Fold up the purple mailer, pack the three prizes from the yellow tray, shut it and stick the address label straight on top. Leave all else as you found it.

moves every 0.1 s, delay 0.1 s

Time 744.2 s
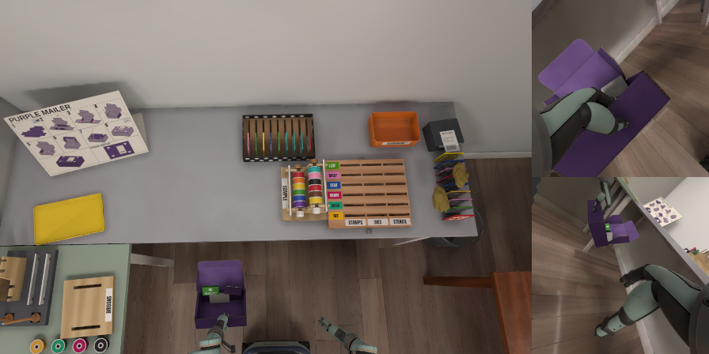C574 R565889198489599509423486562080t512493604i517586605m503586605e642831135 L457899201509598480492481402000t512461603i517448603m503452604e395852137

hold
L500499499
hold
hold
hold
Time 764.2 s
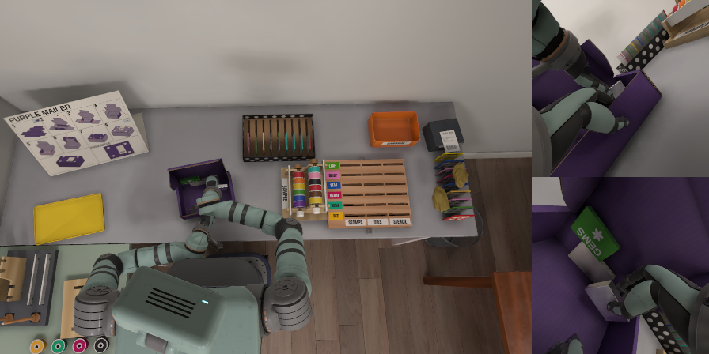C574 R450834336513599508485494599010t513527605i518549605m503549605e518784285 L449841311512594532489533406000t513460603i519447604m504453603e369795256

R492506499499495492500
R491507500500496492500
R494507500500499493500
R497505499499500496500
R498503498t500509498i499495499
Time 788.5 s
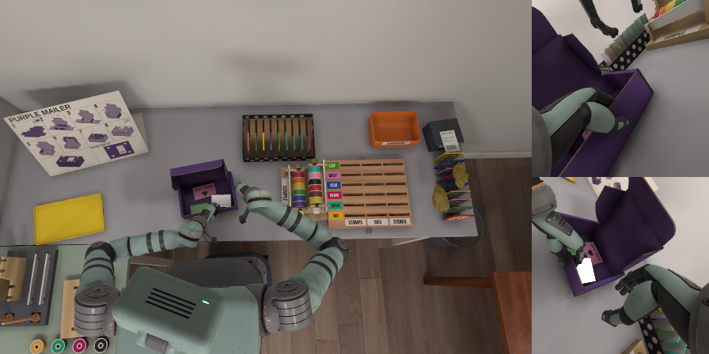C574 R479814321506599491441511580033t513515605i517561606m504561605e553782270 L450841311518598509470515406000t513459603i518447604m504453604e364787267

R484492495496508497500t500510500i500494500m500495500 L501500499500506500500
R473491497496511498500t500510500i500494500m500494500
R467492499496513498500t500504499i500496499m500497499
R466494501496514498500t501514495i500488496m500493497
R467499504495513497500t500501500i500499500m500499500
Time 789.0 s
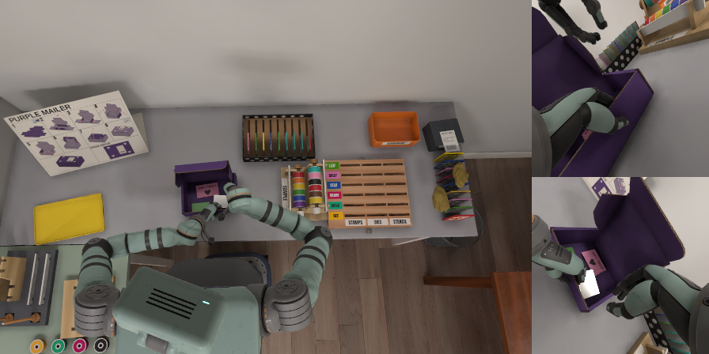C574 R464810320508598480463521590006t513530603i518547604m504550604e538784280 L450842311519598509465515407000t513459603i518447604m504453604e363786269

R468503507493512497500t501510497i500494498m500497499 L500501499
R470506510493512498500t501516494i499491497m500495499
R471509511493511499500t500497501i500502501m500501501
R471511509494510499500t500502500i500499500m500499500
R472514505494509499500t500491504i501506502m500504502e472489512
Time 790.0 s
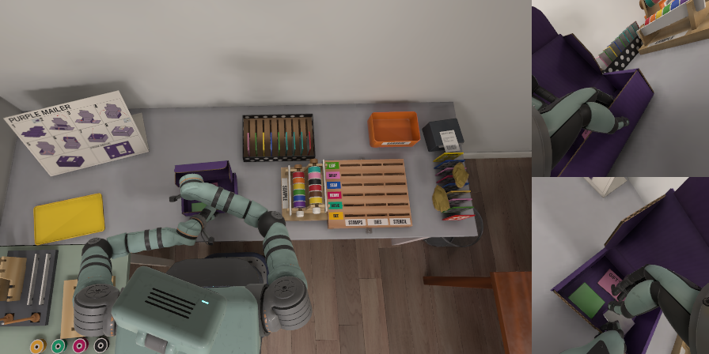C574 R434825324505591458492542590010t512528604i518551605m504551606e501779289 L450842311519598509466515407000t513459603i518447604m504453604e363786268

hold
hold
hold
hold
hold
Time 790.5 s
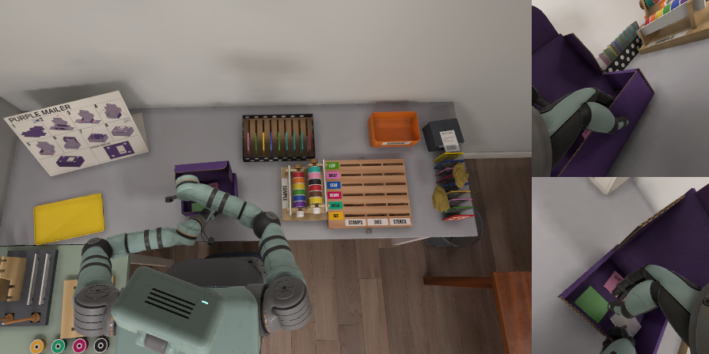C574 R432826324504591458492542590010t513528604i518551605m504551606e500779289 L450842311519598509466515407000t513459603i518447604m504453604e363786268

R501498500
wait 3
R500513492
R499527486
R499532486
R500531489
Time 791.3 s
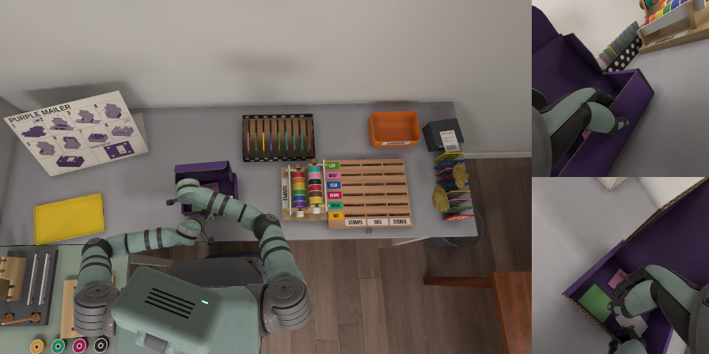C574 R432834320504591458492542590010t513528604i518551606m504551606e500782285 L450842311519598509466515407000t513459603i518447604m504453604e363786268

R500523494
R501513498
R501505499
R501500500
R501500503m499501500
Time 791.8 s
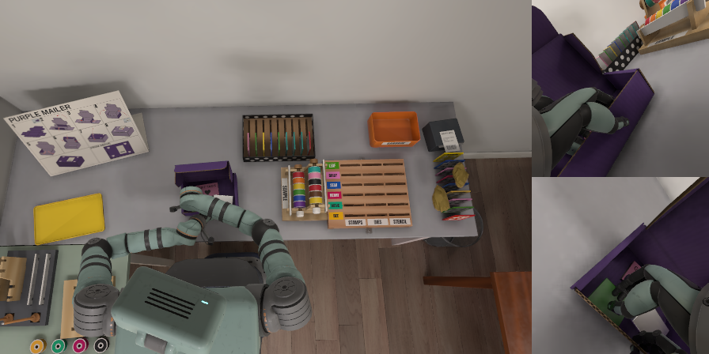C574 R432843318504591458492542590009t513528604i518550605m504550605e499783284 L450842311519598509466515407000t513459603i518447604m504453604e363786268

R500500506
R500499508
R500497509i500504501
R501489506
R501482501
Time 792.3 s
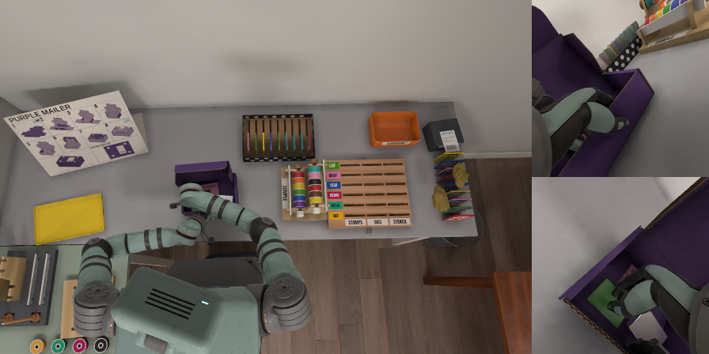C574 R432843322504591458492542590010t513528604i518551605m503551605e498781285 L450842311519598509466515407000t513459603i518447604m504453604e363786268

R501487499i499500500
Ri500499500
hold
R500498500
R501494499501500501500t500497500i500502500m500502500
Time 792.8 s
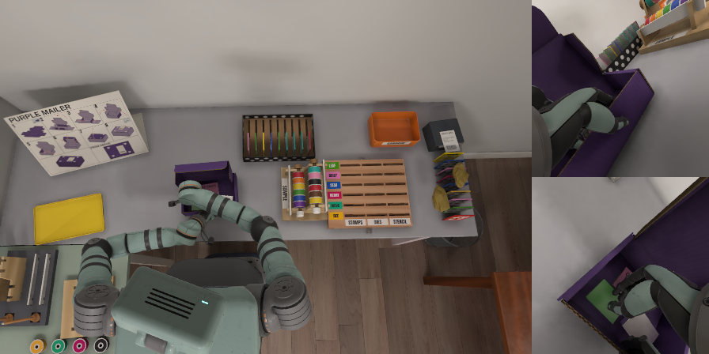C574 R431838322504591458492542591011t513528604i518551606m503551605e498781286 L450842311519598509466515407000t513459603i518447604m504453604e363786268

R502477497504498501500t500491500i500508500m500508500
R503460495508495501500t500486500i500513500m500513500e515497507
R504452494509494502500t500483500i500517500m501516500
R506450493507494503500t500481500i500518500m501517500 Lt494476485i500512496m500515491
R508450493506494505500t500481500i500519500m500519500
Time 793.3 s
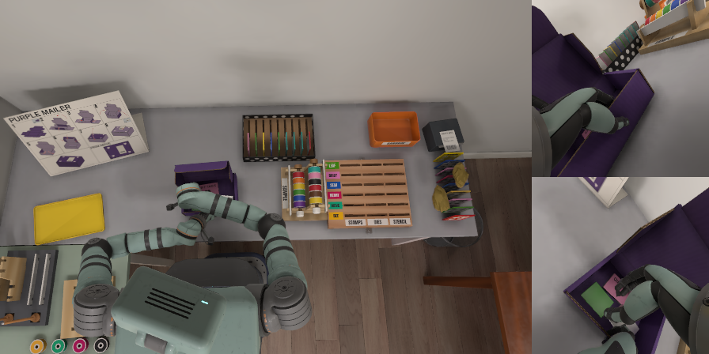C574 R433819320503595470483530594045t513511605i518569606m504568605e506780288 L450842311519598509466515407000t513459603i518447604m504453604e363786268

R509451493505494507500t500483500i500514500m500518500e523484517
R509451492504494507500t500488500i500510500e527470526
R510451492503494506500i500506499e522472522
R510451492503494507500
R508452494503494507500t500499500
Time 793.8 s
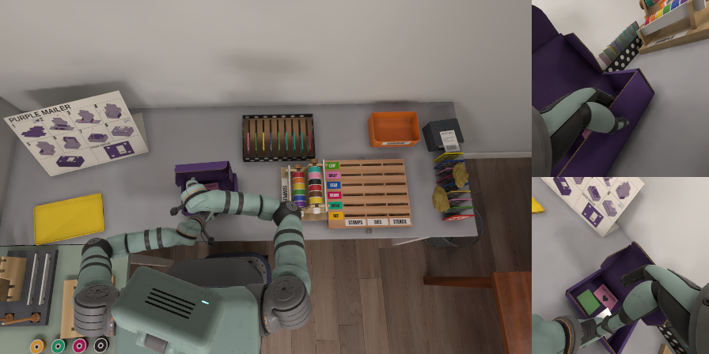C574 R438792317493598479470518594079t512494604i518584606m503585606e518770297 L450842311519598509466515407000t513460603i519447604m504454604e363786268

R504459510502493505500
R500469527499493504500
R496478538497493503500
R494486544497493501500e486489507
R494499545496495499500e481492505
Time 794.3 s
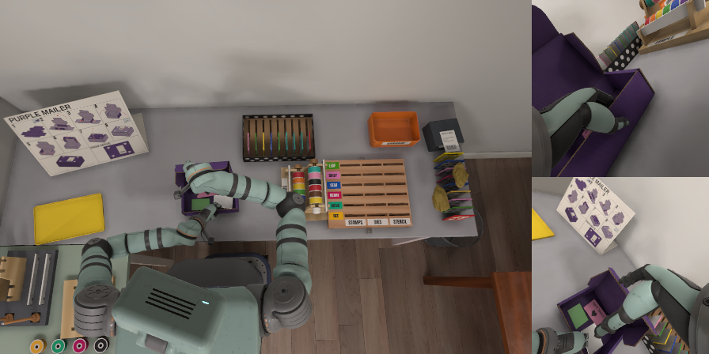C574 R436777335490596475456519588078t512493604i518582606m504586605e517761303 L450842311519598509466515407000t513460603i519447604m504454604e363786268

R494511544495497498500
R494518543495497498500e478485506
R495520540495498497500e477480507
R498512525e484487504
Re495497501
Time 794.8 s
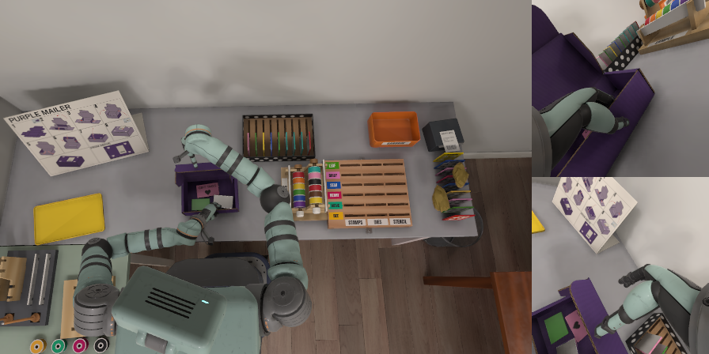C574 R434785353496594466453528584078t512493604i518582606m504586605e506753306 L450842311519598508466515407000t513460603i519447604m504454604e363786268

hold
R501499498
hold
hold
R500500499
hold
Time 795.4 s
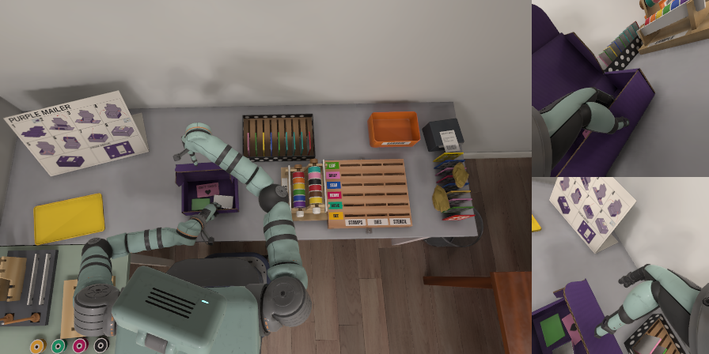C574 R434785353495594467454527584078t512493604i518582606m504586605e506754305 L450842311519598509466515407000t513460603i519447604m504454604e363786268

hold
hold
R503506495500501500500
R505513491500502500500
R505511484502501500500
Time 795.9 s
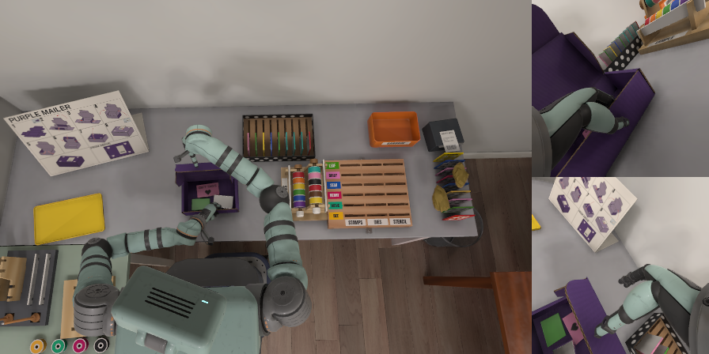C574 R435789351495594467455527585078t512493604i518582606m504586605e507756305 L450842311519598508466515407000t513460603i519447604m504454604e363786268

R503506477504499500500
R502506470505497500500
R501509465506495498500
R501514464507494497500
R500517465507494497500
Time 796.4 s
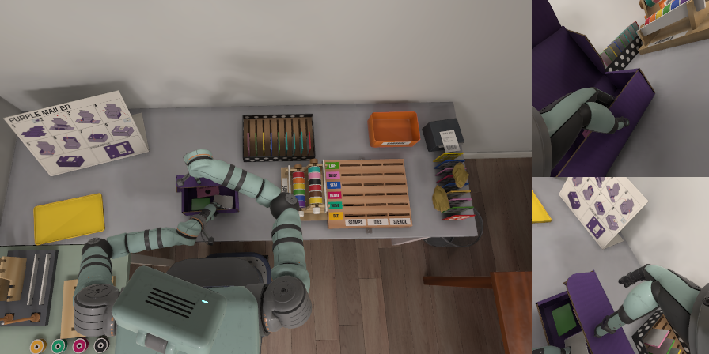C574 R436796334500598479449518584078t513493604i518582606m504586605e516766300 L450842311519598509466515407000t513460603i519447604m504454604e363786268

R500518468507495498500
R500517474506496498500
R501510485503497499500t501499500
R501503495
hold
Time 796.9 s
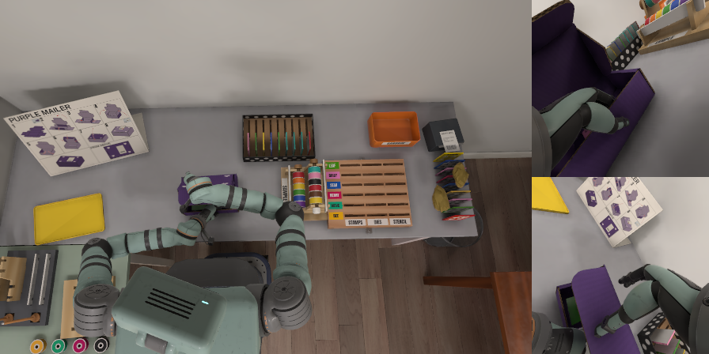C574 R436802325503599486445513582078t513493604i518582606m504586605e519772296 L450842311519598509466515407000t513460603i519447604m504454604e363786268

hold
hold
R500498499 L501500500
Re499503503 L501499500e499503504
R501498499t500498500e499507505 Le497507505
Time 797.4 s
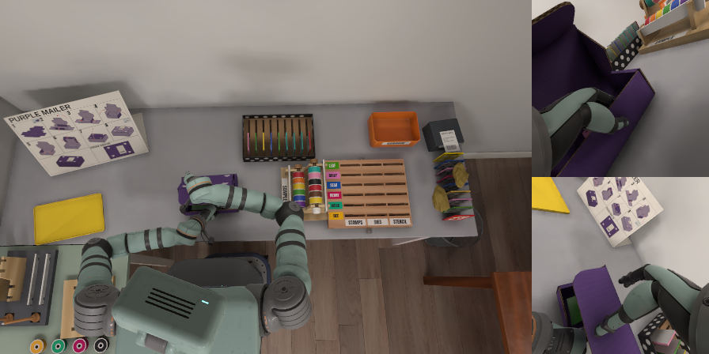C574 R436802325503599486445513582079t513493604i518583606m504586605e518772296 L450841311519598508466515407000t513460603i519447604m504454603e363786269

Re498509507 L500499499t495475484m500514492e496511505
Re498509508 Le496513505
Re498510510 Le496516505
Re497511511 L501499499500501500500e496517506
Re497510511 Le497517507
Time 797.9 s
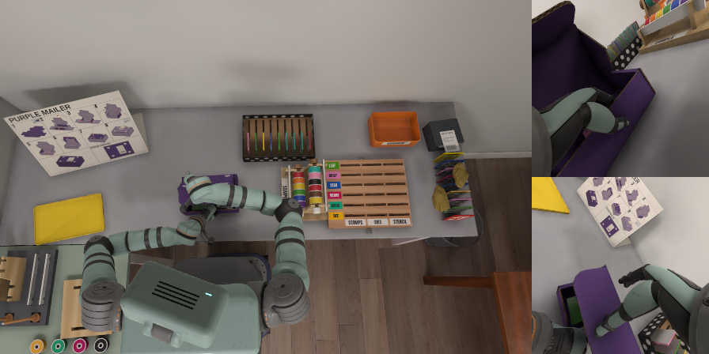C574 R436802325503599486445513582080t513492604i518583606m504586605e518778301 L450842311519598508465515407000t513460603i519447604m505453604e361794272

Re497509511 Le498517507
Re497508510 L500500500e499516506
Re497507509 Le499514505
R500499499e498505507 Le500511505
Rt501500500e499503505
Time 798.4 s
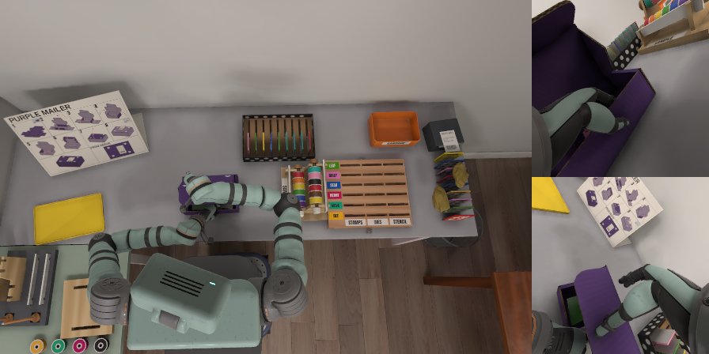C574 R436802325502599486445513582079t513492604i518583606m504586605e517782306 L450842311519598508465515408000t513460603i519447604m505453604e359802275

hold
hold
hold
hold
Rt501500500
hold
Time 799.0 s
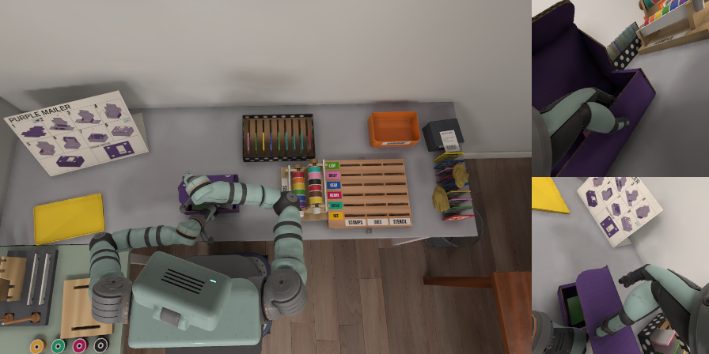C574 R436802325503599486445513582079t512492604i518583606m504586605e517782307 L450842311519598508465515408000t513460603i519447604m505453604e359803275

Le503509491
L501500499e507521475
Le511528465
Le515528462
Le519526461
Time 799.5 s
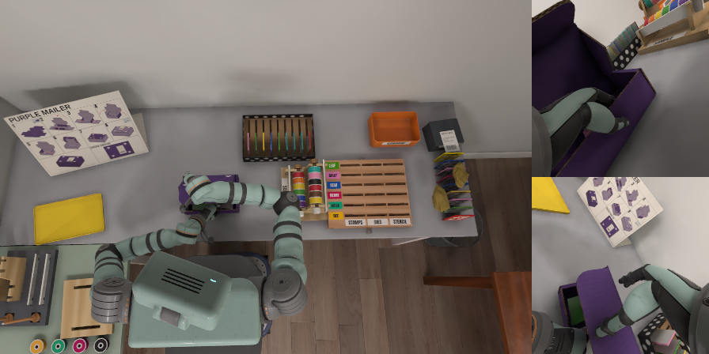C574 R436802325503599486445513582080t512492604i518583606m504586605e517782307 L450841311519598508465515408000t513460603i519447604m505453604e364813262

Rt501501501 Le521521464
hold
hold
Rt502501500
hold
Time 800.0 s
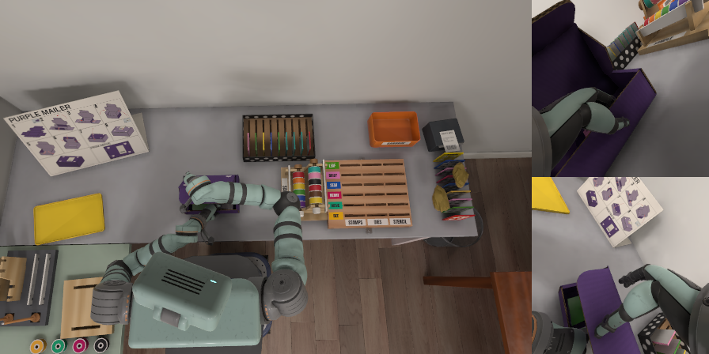C574 R436802325503599486445513582079t512493604i518583606m504586605e517782307 L450841311519598508465515408000t513460603i519447604m505453604e369819253

Lt496474484
L500501500t497485492i499506498m499508496
Rt503501501 L500500501t500499500i500501500m500501500
Rt502500500 Lt500501500i500499500m500499500
Rt503500500 Lt500501500i501498500m501498500
